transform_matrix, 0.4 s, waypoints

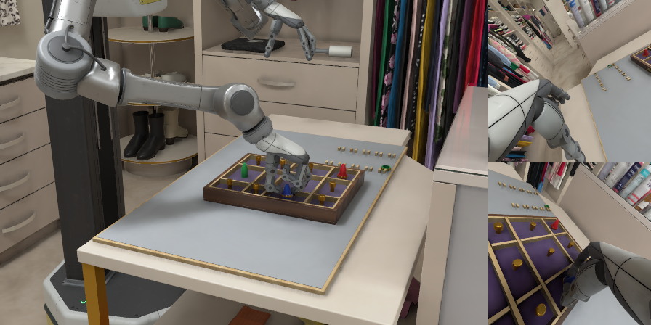R 550 -426 46, -1 0 -100, 97 25 -1, 6, tips 17 35 123, 19 67 125, 7 49 68, -11 46 60. L 476 105 242, 0 0 -100, -100 0 0, 104, tips 9 10 133, 25 -112 135, 6 -113 135, -11 -113 131. Base. Camera 701 -1606 563, -19 92 -35, 98 20 0
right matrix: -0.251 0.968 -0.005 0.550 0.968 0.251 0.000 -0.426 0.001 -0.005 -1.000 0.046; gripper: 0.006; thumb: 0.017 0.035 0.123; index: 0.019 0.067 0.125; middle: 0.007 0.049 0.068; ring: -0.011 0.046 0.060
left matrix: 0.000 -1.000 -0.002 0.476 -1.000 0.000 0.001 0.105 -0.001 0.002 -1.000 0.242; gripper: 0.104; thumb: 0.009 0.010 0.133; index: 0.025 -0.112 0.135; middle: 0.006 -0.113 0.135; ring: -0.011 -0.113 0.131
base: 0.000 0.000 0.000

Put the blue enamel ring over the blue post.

right matrix: -0.250 0.968 -0.004 0.550 0.968 0.250 0.000 -0.425 0.001 -0.004 -1.000 0.042; gripper: 0.000; thumb: 0.018 0.045 0.120; index: 0.020 0.057 0.120; middle: 0.007 0.048 0.069
